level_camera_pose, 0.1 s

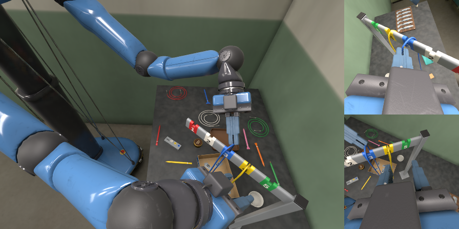R 135 371 90, 74 61 28, 50 -22 -84, 44. L 175 413 227, 3 51 -86, -90 39 20, 2. Base. Camera 913, 2 80 60, 100 -3 0
R534593272574561528550478416044 L544603307503551414410539520002 B500500500

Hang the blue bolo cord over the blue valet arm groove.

L547605306503551414410540520000
